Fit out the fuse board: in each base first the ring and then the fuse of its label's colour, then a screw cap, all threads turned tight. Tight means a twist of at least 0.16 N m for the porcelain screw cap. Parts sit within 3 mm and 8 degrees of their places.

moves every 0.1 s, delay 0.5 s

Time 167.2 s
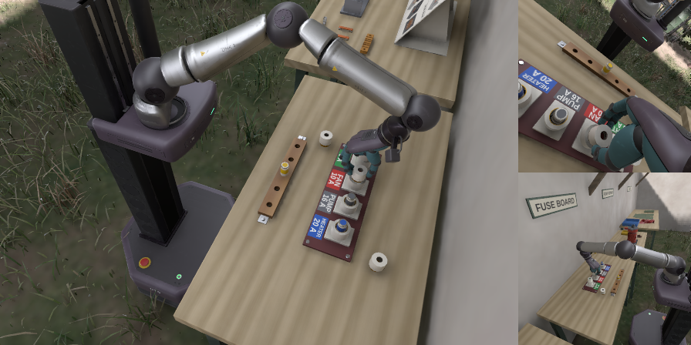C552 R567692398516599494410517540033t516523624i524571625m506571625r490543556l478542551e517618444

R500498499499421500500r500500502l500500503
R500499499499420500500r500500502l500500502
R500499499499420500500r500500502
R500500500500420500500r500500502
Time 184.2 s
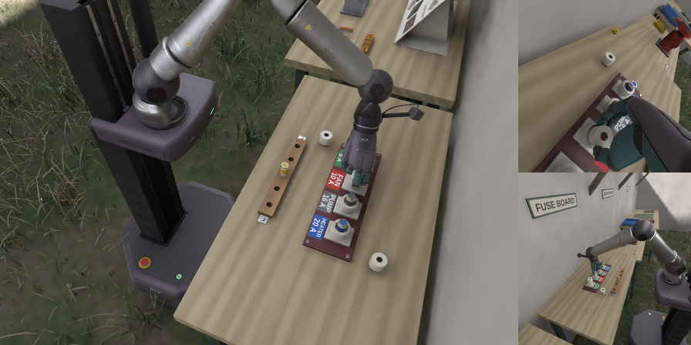C552 R567693397508598520469522408029t513524624i525568626m506569625r490543556l478541551e500593447

R499499503501551500500t512518495i497490497
R498499504502547500500
R499499506502541500500t505518495m499488496
R500499507502536500500t499516496m498486495
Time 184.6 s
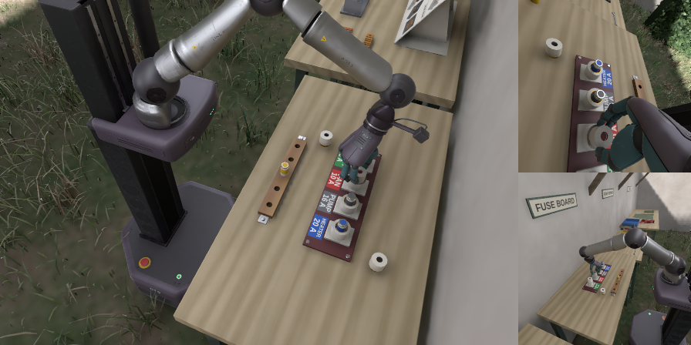C552 R567693397518598510417521448029t509525624i525567626m507570626r490543556l478541551e507602447

R501499507501526500500
R501500507
Rt500517495i499496499m499486495
hold
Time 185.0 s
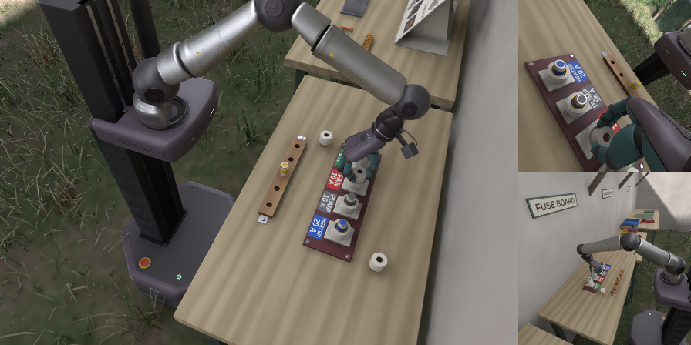C552 R567693396521598498402521501025t521528624i524564625m507571626r490543556l478541551e512607442

Rt500516495m500487496
hold
Rt499512497i499497499m499490497
R501499506t500505499i499499500m499496499
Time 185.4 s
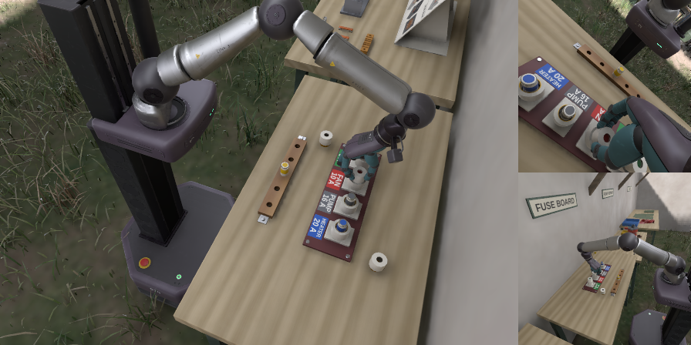C552 R566693396519598492407520532025t518527624i524563625m506571626r490543556l478541551e513609438

Rt500499500i500501500m500501500
R501499506t500498500i500503500m500503500
R501499505t500496500i500504500m500505500
Rt498494500i499508500m500506500r500500503l500499503
Rt497494500i499508500m500502500r500499504
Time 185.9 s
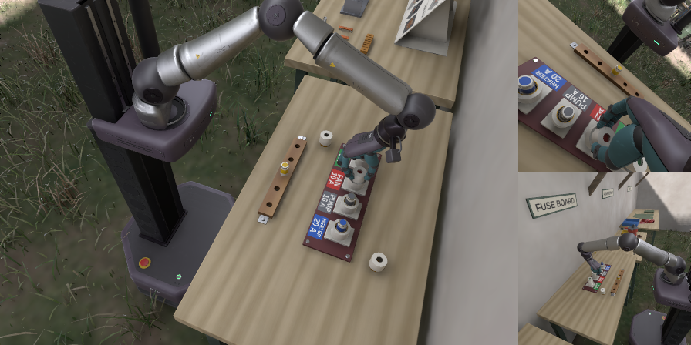C552 R566693396519598491408520534026t518526624i524563625m507571626r490543556l478541551e513609438

Rt497497500i498507500r500496505l501497504
Ri499502500r500498505l501499504
Ri500499500r500500504l500499504
Rr500501503
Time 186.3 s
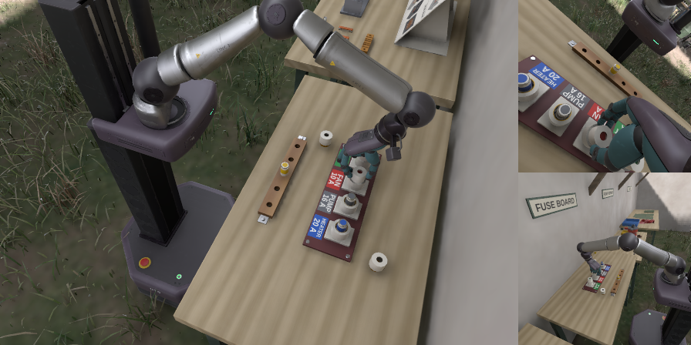C552 R567693398519598492408521534036t518522624i525570625m506575626r490543556l478541551e513609439

Rr500500502l500500502
R498499499r500500502
Rr500499501
hold
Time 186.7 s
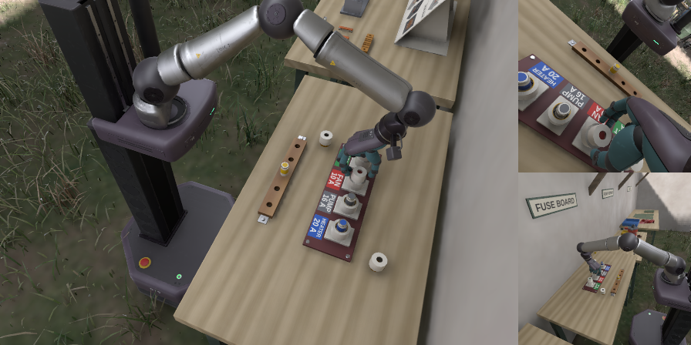C552 R567693398519598492408521533044t515518624i523577625m506576626r490540562l479539557e513609439

Rr500500501
R499500499
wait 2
R498491501500496499500t500495500i500505500m500504500
R496484503500489499500
R494481509500474500500
R492484515500458500500
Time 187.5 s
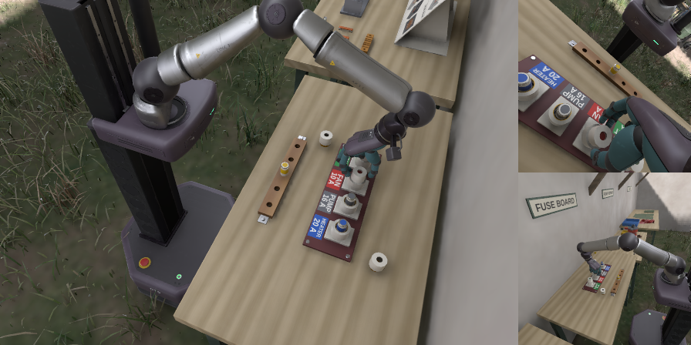C552 R567693398519598492408521533043t515518624i524576625m506576626r490541566l478539559e513609439

R491490520500447500500
R490493522500441500500
R489495523500439501500
R490496522500438501500
R490497523500438501500
